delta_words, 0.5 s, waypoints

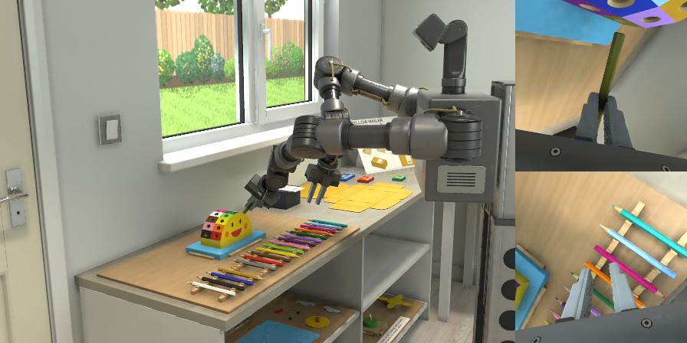R 182 490 1869, -30 93 20, 94 26 23, 22. L -34 512 1895, -44 66 61, -74 -66 17, 9. Base. Camera 614, 0 20 98, 100 2 0

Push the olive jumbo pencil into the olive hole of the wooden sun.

R right 25 down 47 near 20 tipaway 15 ccw 31 tipright 3 L down 1 near 2 tipaway 0 close 8 B500500500
